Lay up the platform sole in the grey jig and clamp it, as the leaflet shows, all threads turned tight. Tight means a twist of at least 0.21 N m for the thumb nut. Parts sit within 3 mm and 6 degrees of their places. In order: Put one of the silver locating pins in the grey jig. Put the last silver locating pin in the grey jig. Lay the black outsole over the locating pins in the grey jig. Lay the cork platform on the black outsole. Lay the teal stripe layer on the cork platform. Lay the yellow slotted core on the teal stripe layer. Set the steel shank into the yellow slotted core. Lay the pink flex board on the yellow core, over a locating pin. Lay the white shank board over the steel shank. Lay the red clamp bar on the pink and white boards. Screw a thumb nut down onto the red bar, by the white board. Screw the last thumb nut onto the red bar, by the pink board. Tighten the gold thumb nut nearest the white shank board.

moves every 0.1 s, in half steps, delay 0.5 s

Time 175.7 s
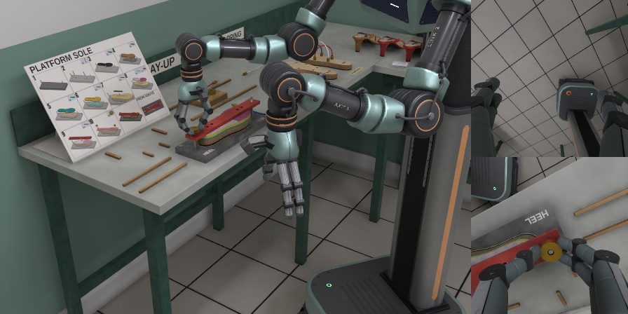C528 R472674624501600500410501456020t500481645i512518646m488519647e547621652 L525654501500600500469500595126t500575645i512426647m488426647e595622527

R500498502500616500500
R500498502500618500500
R500498504500618500500
R500498504500618500500
R500498504500618500500
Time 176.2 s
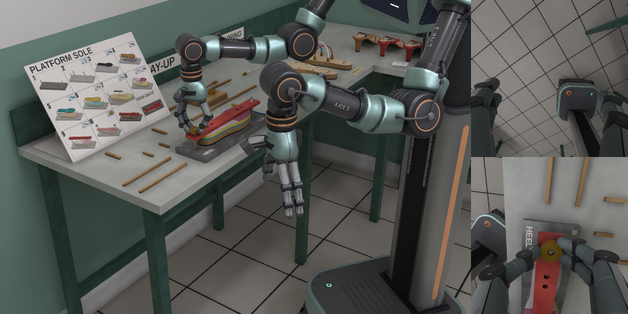C528 R472674624501600500415501553020t500481645i512518646m488519647e546621652 L525654501500600500469500595126t500575645i512426647m488426647e595622527

R502498504502616500500
R502498504502616500500
R502498504500616500500
R502498504500584500500
R502498502500538500500
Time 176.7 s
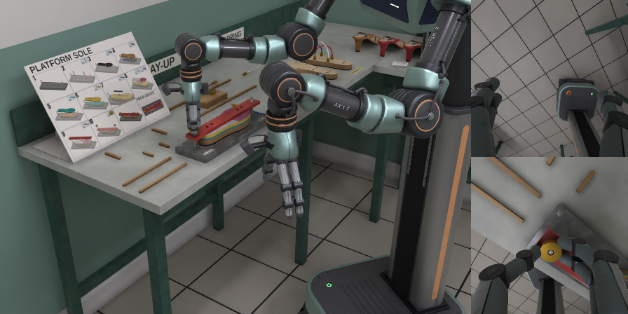C528 R472675624500600499502501600020t500481646i512518646m488519647e546621652 L525654501500600500469500595126t500575645i512426647m488426647e595622527

hold
hold
R502498502500496500500t500508497m500494498
R502498502500486500500t500504499i500498499m500497499
R502498502500448500500t500499500i500501500m500501500
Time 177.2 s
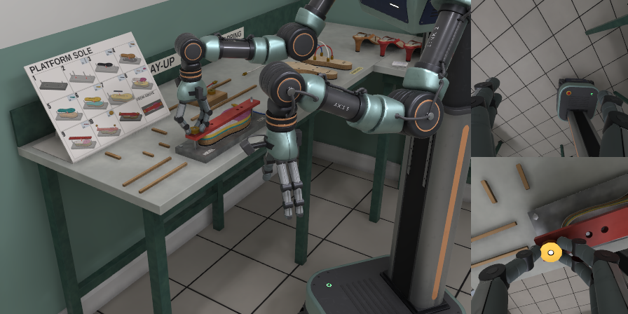C528 R471675624500600500582500557020t500481646i512518646m488519647e546621652 L525654501500600500469500595126t500575645i512426647m488426647e596622527

R504498502500408500500t500498500i500502500m500502500
R504498502500384500500t500497500i500503500m500503500
R504498500498378500500t500497500i500504500m500504500
R504498500498380500500t500498500i500502500
R504498502500378500500i500501500
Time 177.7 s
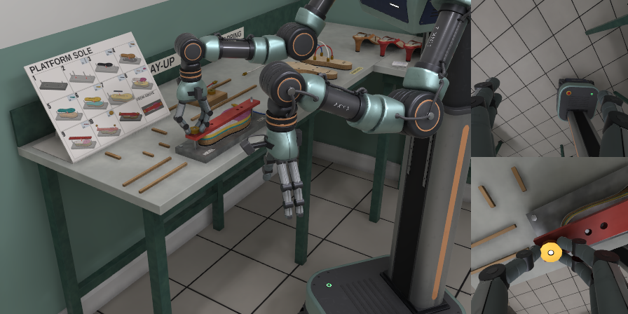C528 R471675624500600500582500557020t500481646i512518646m488519647e546621652 L525654501500600500469500595126t500575645i512426647m488426647e596622527

R502498502500380502500t500499500i500501500
R502498502500378500500
R502498502500380500500
R502496502500378500500m500499499
R502498502498378500500
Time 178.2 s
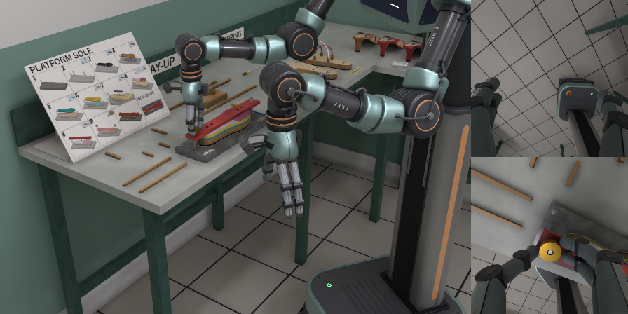C528 R472675624500600500503500600029t500477646i512522646m488523647e546621652 L525654501500600500469500595126t500575645i512426647m488426647e595622527

R504498502500378500500
R502498504500380500500
R502498504500380500500
R500498504500380500500
R502498502500380500500
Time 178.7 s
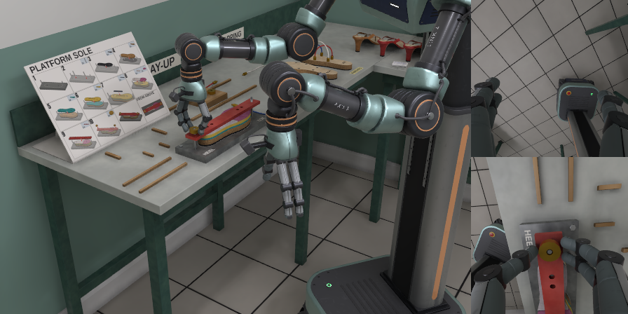C528 R472674624500600500414500551030t500476646i512523646m488524647e547621652 L525654501500600500469500595126t500575645i512426647m488426647e595622527

R500498502500378500500
R502498502500380500500
R500498502500378500500
R500498502500378500500
R500498502500380500500
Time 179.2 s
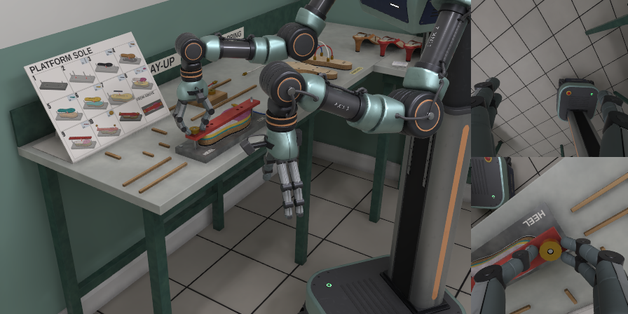C528 R472675624500600500414501449030t500476646i512523646m488523646e547621652 L525654501500600500469500595126t500575645i512426647m488426647e595622527

R500498502500378500500
R500498500500376500500
R500498500500378500500
R502498500500380500500
R502498500500380500500
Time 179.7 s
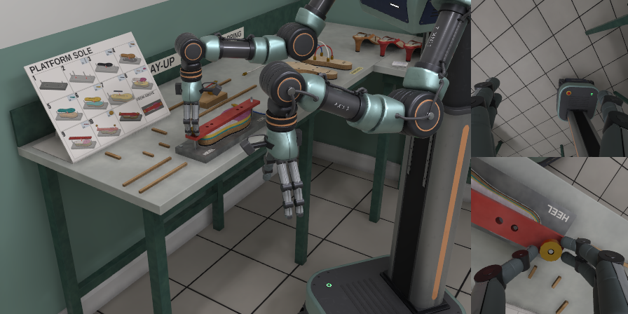C528 R472675624500600501503501400030t500476646i512523646m488523646e546621652 L525654501500600500469500595126t500575645i512426647m488426647e595622527

R502498500500382500500
R502498500500410500500
R502498500500458500500
hold
R502498502
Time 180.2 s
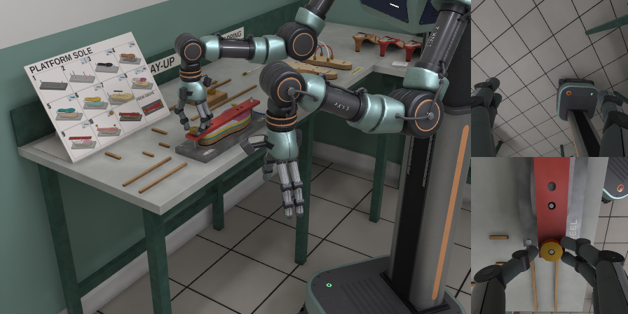C528 R471675624500600501589500455030t500476646i512523646m488523646e546621652 L525654501500600500469500595126t500575645i512426647m488426647e595622527

Rt500503499i500499500m500499500
R502498502500502500500t500506499i500496500m500496500
R502498502500504500500
R502498502500506500500t500505500i500496500m500496500
R502498502498506500500t500499500i500496500m500501500
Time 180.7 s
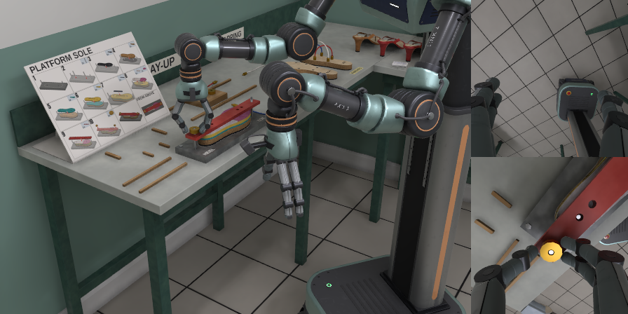C528 R471675624500600501599500514030t500476646i512523646m488523646e546621652 L525654501500600500469500595126t500575645i512426647m488426647e595622527

R502498502498510500500i500496500
R502498502500516500500t500503499i500499499m500498499
R502498502500546500500t500507498i500497499m500495499
R502498502500584500500t500505499i500498499m500496499
R502498502500608500500
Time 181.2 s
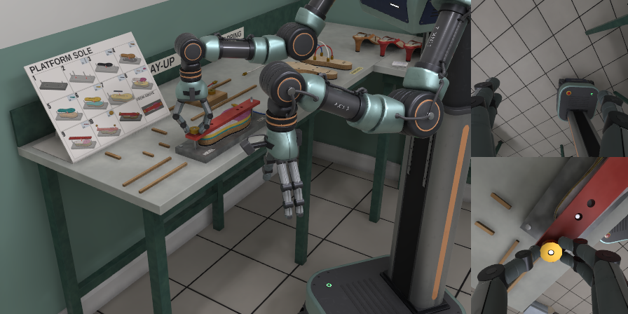C528 R471675624500600501599500511023t500480646i512519646m488521647e546621652 L525654501500600500469500595126t500575645i512426647m488426647e595622527

R502498502500616500500t500505499i500497499m500497499
R502498502500618500500i500496499m500496499
R502498502500616500500t500506498
R502498502500616500500t500505498
R502498500500616500500t500506498i500495499m500495499
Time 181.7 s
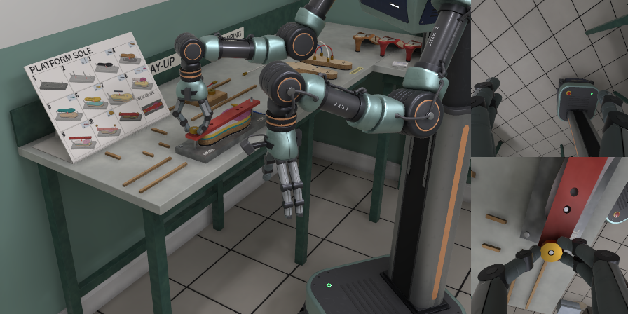C528 R471675624500600500595500469021t500481645i512518646m488520646e546621652 L525654501500600500469500595126t500575645i512426647m488426647e595622527

R502498500500616500500t500507498i500494498
R502498500500618500500m500494499
R502498500500614500500t500508497i500494498
R500498502500618500500
R500498502500616500500
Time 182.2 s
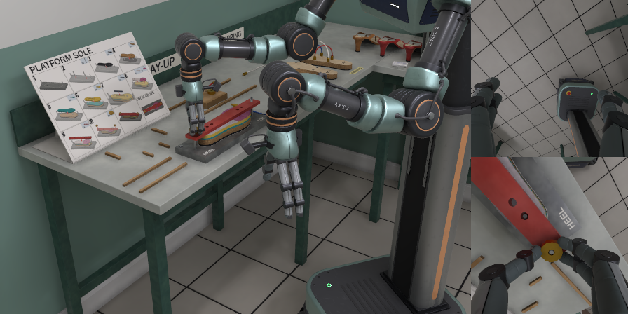C528 R472675625501600500523500403021t500482645i512519646m488520646e546621652 L525654501500600500469500595126t500575645i512426647m488426647e595622527

R500498502500618500500
R500498502502618500500
R500498502502618500500
R500498502500616502500
R500498502500618502500
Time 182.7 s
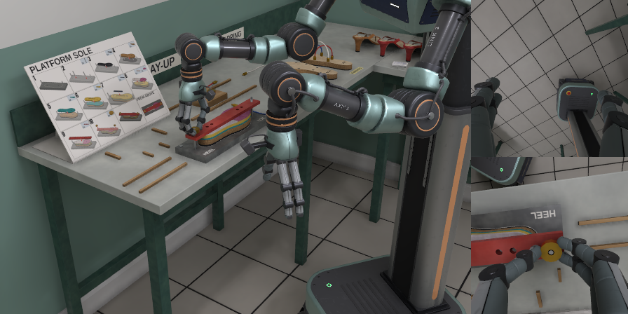C528 R472675624501600500429501430020t500482645i512518646m488519646e546621652 L525654501500600500469500595126t500575645i512426647m488426647e595622527

R500498502500616500500
R500498502500616500500
R500498504500618500500
R500498504500614500500
R500498504500616500500
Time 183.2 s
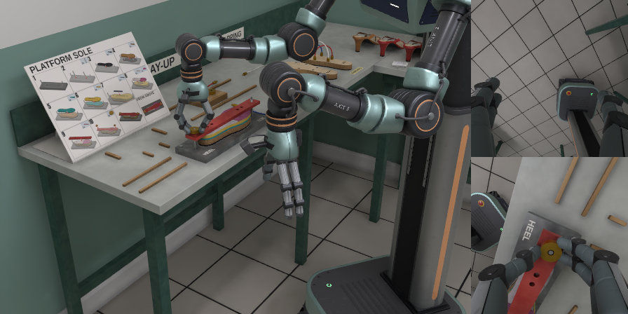C528 R472675624500600500403500525020t500481645i512518646m488519646e547621652 L525654501500600500469500595126t500575645i512426647m488426647e595622527

R500498504500616500500
R502498504500616500500
R502498504500616500500
R502498504500618500500
R502498504500616500500
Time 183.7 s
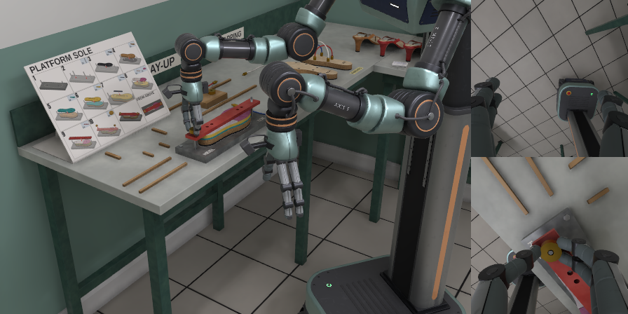C528 R472675624500600499471501596020t500481645i512518646m488519646e546621652 L525654501500600500469500595126t500575645i512426647m488426647e595622527

R502498502500582500500
R502498502500540500500
R502498502500510500500
hold
Rt500508497i500496499
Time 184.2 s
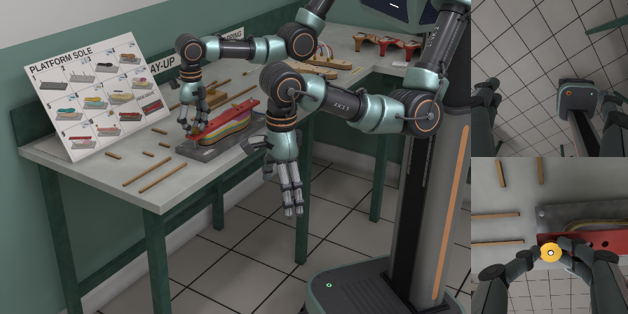C528 R471675624500600500567501574020t500481645i512518646m488519646e546621652 L525654501500600500469500595126t500575645i512426647m488426647e596622527

R502498502500498500500t500503499i500498500m500498500
R502498502500494500500t500499500i500501500m500501500
R502498502500462500500t500498500i500502500m500502500
R504498500500418500500t500497500i500503500m500503500
R504498500500388500500t500497500i500503500m500503500
R504498500500378500500
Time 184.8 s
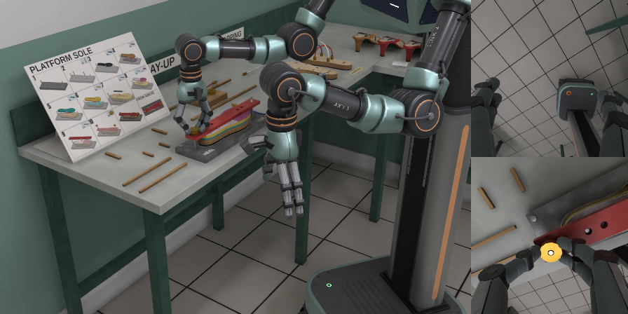C528 R471675624500600500585500553020t500481645i512518646m488519646e546621652 L525654501500600500469500595126t500575645i512426647m488426647e596622527

R504498502500378500500m500501500
R504498500498380500500t500499500i500501500
R502498502498378500500i500501500
R502498502500380500500t500499500i500501500
R502498502500378502500i500501500
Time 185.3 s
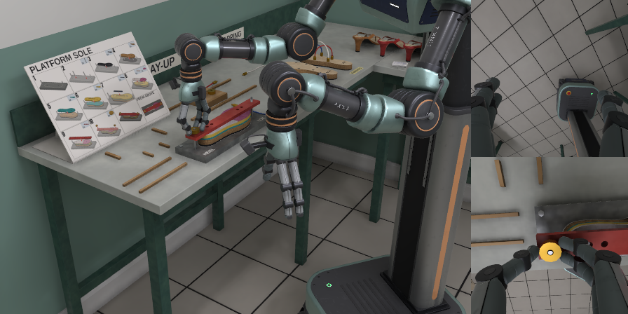C528 R472675624500600500551500586027t500477646i512521646m488522647e546621652 L525654501500600500469500595126t500575645i512426647m488426647e595622527

R504498502500378500500
R502498504500378500500
R502498504500380500500
R502498502498380500500
R502498502500380500500
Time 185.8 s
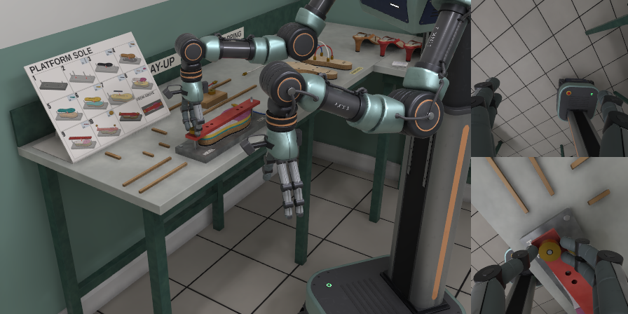C528 R472675624500600500449500586030t500476646i512522647m488523647e546621652 L525654501500600500469500595126t500575645i512426647m488426647e595622527

R500498502500380500500
R500498502500378500500
R500498504500378500500
R502498504500380500500
R502498502500380500500
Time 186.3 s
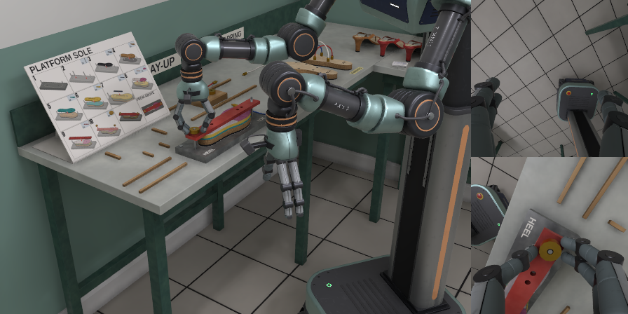C528 R472675624501600500400501496030t500476646i512523647m488523647e547621652 L525654501500600500469500595126t500575645i512426647m488426647e595622527

R500498502500380500500
R500498500500380500500
R500496502500380500500
R502498500500380500500
R500498500500380500500
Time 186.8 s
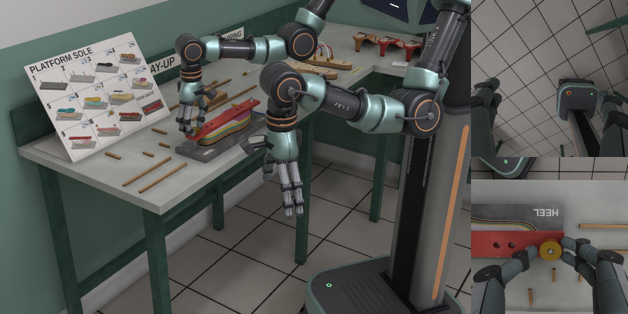C528 R472675625500600500456501410030t500476646i512523647m488523647e546621652 L525654501500600500469500595126t500575645i512426647m488426647e595622527

R502498500500380500500
R502498500500380500500
R502498500500378500500
R502498500500400500500
R502498500500444500500
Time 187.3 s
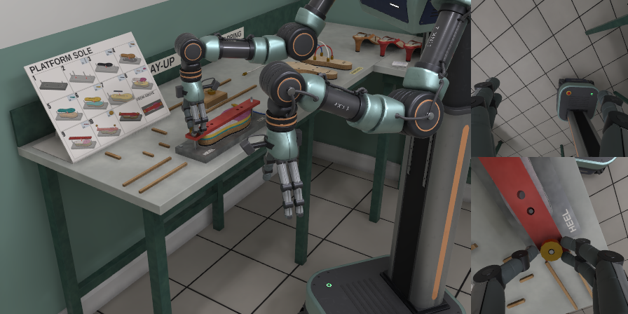C528 R471675625500600501557501418030t500476646i512523647m488523647e546621652 L525654501500600500469500595126t500575645i512426647m488426647e595622527

R502498502500482500500
hold
hold
R502498502500504500500t500505500i500495500m500495500
R502498502500506500500
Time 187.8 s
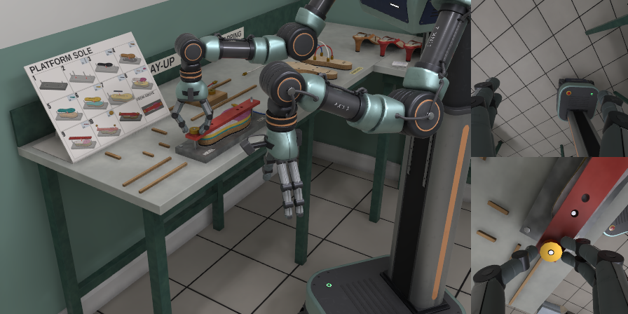C528 R471675624500600500600500506030t500476646i512523647m488523647e546621652 L525654501500600500469500595126t500575645i512426647m488426647e595622527

R502498502500506500500t500505500i500495500m500495500
R502498502498506500500t500501500i500495500m500499500
R502498502498510500500i500498500
R502498502500522500500t500504499i500498499m500496499
R502498502500558500500t500508497i500496498m500493498
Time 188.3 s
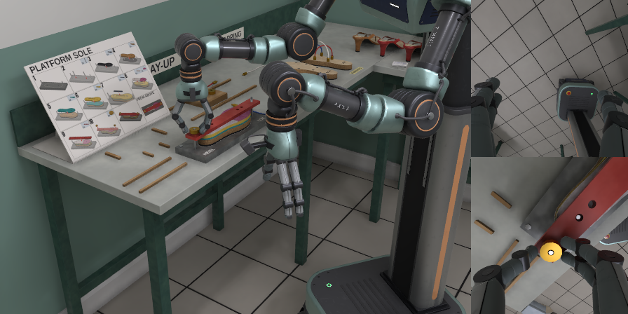C528 R471675624500600501599500513029t500476646i512522647m488522647e546621652 L525654501500600500469500595126t500575645i512426647m488426647e595622527

R500498500500592500500t500509497i500496498m500492497
R502498502500612500500i500495498m500491497
R502498502500616502500
R502498502500618502500t500508497
R500498502500618500500
